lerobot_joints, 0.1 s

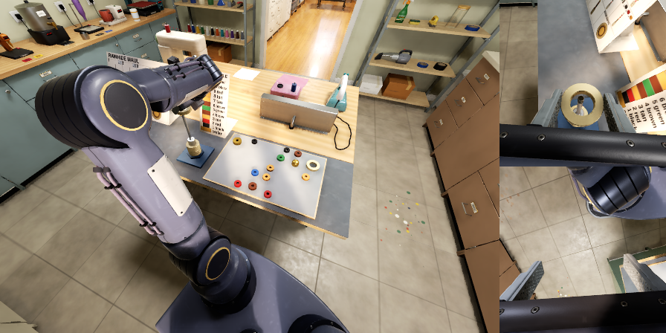R joints -32 -30 -3 104 -21 115 22, 179 -279 350, 0 0 -100, 0 100 0, 110. L joints 2 5 -22 94 -64 65 -92, 371 580 270, 0 71 -71, 100 0 0, 55. Torso joints 505. Camera 33 44 653, 51 36 -78, 57 -82 0
{"right_j1.pos": -32.5, "right_j2.pos": -30.0, "right_j3.pos": -3.0, "right_j4.pos": 103.6, "right_j5.pos": -20.8, "right_j6.pos": 115.3, "right_j7.pos": 22.5, "right_grip.pos": 100, "left_j1.pos": 1.9, "left_j2.pos": 4.9, "left_j3.pos": -22.1, "left_j4.pos": 93.5, "left_j5.pos": -64.4, "left_j6.pos": 64.8, "left_j7.pos": -92.4, "left_grip.pos": 50, "t1.pos": 505.1}

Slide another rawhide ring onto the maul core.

{"right_j1.pos": -32.5, "right_j2.pos": -30.0, "right_j3.pos": -3.0, "right_j4.pos": 103.6, "right_j5.pos": -20.9, "right_j6.pos": 115.4, "right_j7.pos": 22.4, "right_grip.pos": 100, "left_j1.pos": 3.1, "left_j2.pos": 5.6, "left_j3.pos": -22.9, "left_j4.pos": 92.2, "left_j5.pos": -63.7, "left_j6.pos": 63.7, "left_j7.pos": -93.5, "left_grip.pos": 42, "t1.pos": 505.1}
